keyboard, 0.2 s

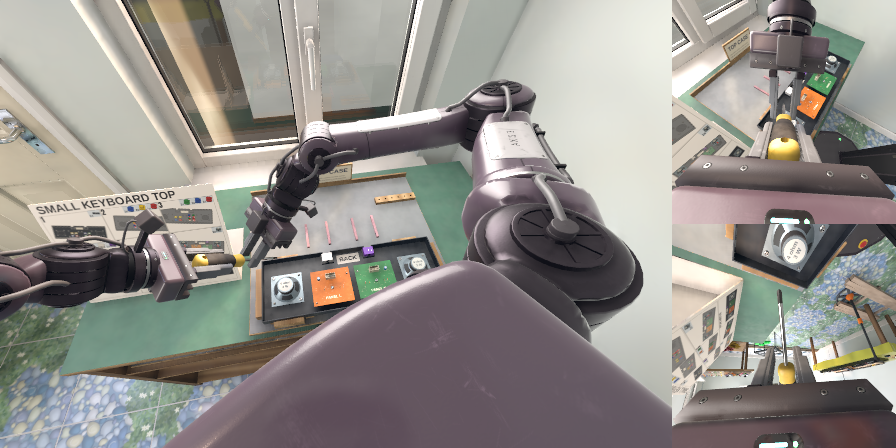R -186 498 258, -55 70 -45, 63 0 -77, 25. L -226 453 224, 54 72 44, 63 0 -78, 31. Base. Head -39 55. Camera 732, 0 82 57, 100 0 0

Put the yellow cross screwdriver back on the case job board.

R> x25 L> x31
